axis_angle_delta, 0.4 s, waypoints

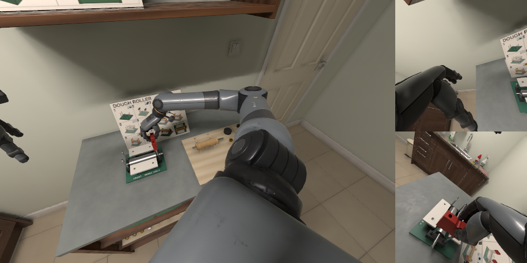R 556 -279 184, 0 4 -100, 51 86 3, 14, tips 17 33 123, 25 63 124, 6 63 124, -13 42 57. L 604 58 431, 0 0 -100, -100 0 0, 96, tips 17 13 122, 29 -106 123, 6 -107 125, -18 -107 121. Base. Head -53 47. Camera 98 -64 711, 41 -54 -73, -80 -61 0

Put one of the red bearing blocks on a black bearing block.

right position: -0.1 0.0 -1.3; rotation: -0.56 0.83 0.04 0.5; gripper: 0.0; thumb: 0.3 2.2 -0.9; index: -0.1 -1.4 -0.5; middle: 0.0 -1.2 -0.5; ring: 0.0 -0.1 0.0
left position: 0.0 0.0 0.0
base: 0.0 0.0 0.0
